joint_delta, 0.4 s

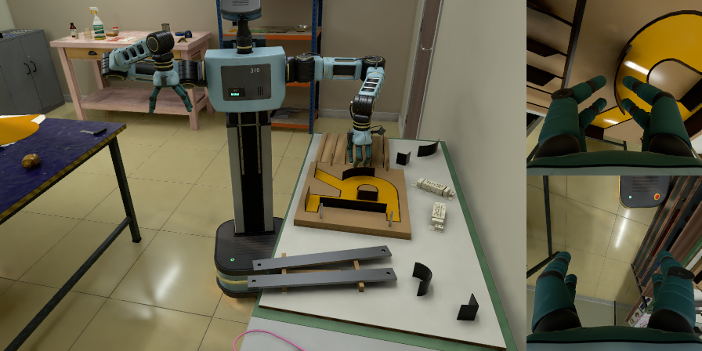R joints 128 73 -94 124 -61 110 146, 337 -269 326, 0 0 -100, 0 100 0, 112, tips 19 -66 131, 19 66 131, -19 66 131, -19 -66 131. L joints 90 88 -98 114 -94 83 34, 393 398 101, 0 0 -100, 99 12 0, 21, tips 18 19 131, 19 -18 131, -19 -19 131, -19 19 131. Torso joints 698. Base. Camera 1653 -3 794, -86 3 -50, 6 100 -3

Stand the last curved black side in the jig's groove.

Rr500500500 L519645550505526566404501t500500500i500500500m500500500r500500500 B500500500
